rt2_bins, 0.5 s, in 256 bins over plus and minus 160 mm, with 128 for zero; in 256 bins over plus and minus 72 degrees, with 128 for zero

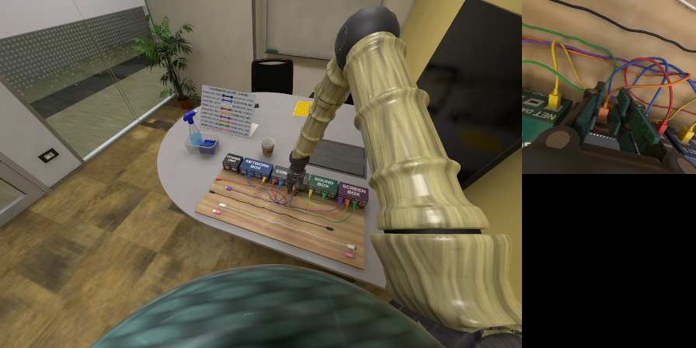R 697 -267 78, 0 0 -100, 47 88 0, 23. Camera 129 -13 887, 65 -10 -75, -15 -99 0

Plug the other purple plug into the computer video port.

0 146 200 150 127 128 171 191
